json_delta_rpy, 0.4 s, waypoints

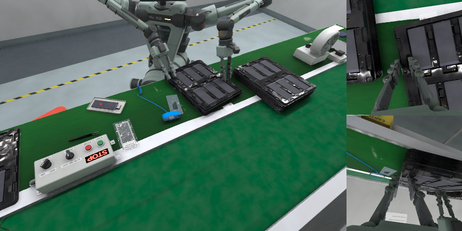R 415 154 56, 48 60 -64, -79 62 -1, 23. L 333 437 57, 21 27 -94, 79 -62 0, 24. Camera 1167 370 631, -63 -16 -76, -28 96 2

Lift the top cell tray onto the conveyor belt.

{"right": {"position": {"x": 0.0, "y": 0.1, "z": -1.9}, "rotation": {"roll": -0.1, "pitch": 0.3, "yaw": 0.0}, "grip": 0.00}, "left": {"position": {"x": 0.0, "y": 0.0, "z": -2.0}, "grip": 0.00}}
